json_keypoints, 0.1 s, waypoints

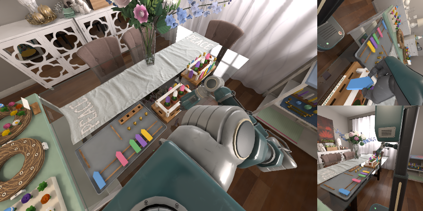R 211 -396 183, 40 -17 -90, 8 99 -15, 17, tips 15 25 124, 15 68 126, 7 44 63, -10 42 56, -22 41 51. Base. Head -46 60. Camera 95 -53 755, 35 -35 -87, -72 -69 0
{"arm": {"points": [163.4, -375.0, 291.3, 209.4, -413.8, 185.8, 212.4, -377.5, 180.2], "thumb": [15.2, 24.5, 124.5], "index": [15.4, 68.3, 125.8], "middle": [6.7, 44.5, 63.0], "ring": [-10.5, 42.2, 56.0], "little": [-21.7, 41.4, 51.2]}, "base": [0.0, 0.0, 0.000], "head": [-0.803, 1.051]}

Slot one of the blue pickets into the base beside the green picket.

{"arm": {"points": [123.1, -431.9, 254.5, 195.6, -469.3, 165.8, 198.3, -447.5, 161.6], "thumb": [16.1, 38.4, 121.4], "index": [17.1, 54.7, 122.6], "middle": [6.7, 44.5, 62.9], "ring": [-10.7, 42.5, 55.5], "little": [-20.9, 41.4, 51.2]}, "base": [0.0, 0.1, 0.000], "head": [-0.797, 1.049]}
